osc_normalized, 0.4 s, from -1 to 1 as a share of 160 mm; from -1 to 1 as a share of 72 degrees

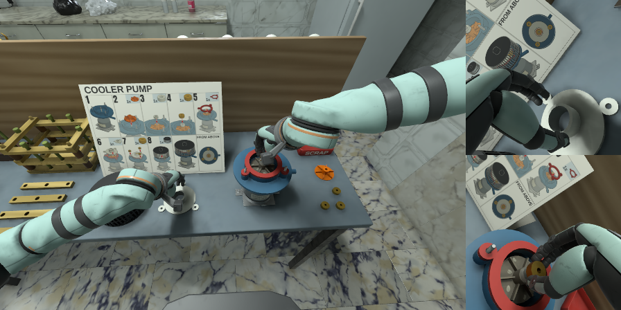R 459 -98 186, 0 -1 -100, 94 33 -1, 16, tips 11 24 104, 20 52 105, 5 55 105. L 442 150 47, 0 0 -100, -99 17 0, 51, tips 13 -8 105, 20 -71 105, 5 -71 105. Base. Head -2 41. Camera 150 -4 552, 65 -3 -76, -4 -100 1

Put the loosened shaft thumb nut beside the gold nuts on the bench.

[0.004, 0.001, 0.015, 0.000, -0.007, 0.089, 0.98, 0.007, 0.004, -0.005, -0.001, -0.006, -0.006, 0.000, -0.007, -0.007, 0.000, -0.002, 0.000, 0.000, 0.000, 0.000, -0.25, 0.000, 0.000, 0.000, 0.000, 0.000, 0.000, 0.000, 0.000, 0.000, 0.000, 0.000, 0.000, 0.000, 0.000]
